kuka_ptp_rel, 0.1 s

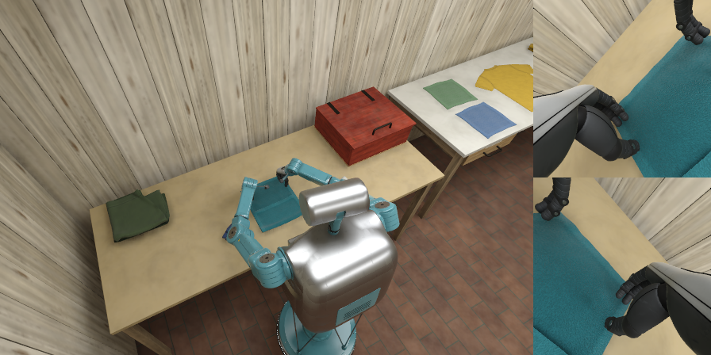R joints 61 10 -51 59 29 -67 31, 635 -103 846, -12 -2 -99, 99 11 -12, 35, tips 15 22 124, 21 72 125, 4 72 125. L joints 61 9 -52 59 29 -68 32, 634 99 847, -12 1 -99, -99 10 12, 36, tips 15 -21 124, 21 -72 125, 4 -72 125. Torso joints 319. Base. Camera -349 408 2299, 57 -24 -78, -43 -90 -4

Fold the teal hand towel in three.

R: PTP_REL {A1 0.12, A2 -0.23, A3 -0.10, A4 -0.64, A5 -1.36, A6 1.98, A7 0.40}
L: PTP_REL {A1 -0.13, A2 0.06, A3 0.03, A4 -0.39, A5 -1.24, A6 2.35, A7 0.43}
L: GRIP(36.5)
